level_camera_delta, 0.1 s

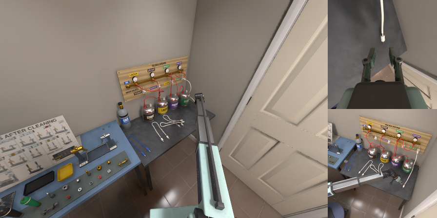R 406 752 982, 32 87 39, 90 -41 18, 36. Head -4 38. Camera 865, 0 62 79, 100 0 0

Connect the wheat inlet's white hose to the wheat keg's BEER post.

R501503501500500500500 E499500
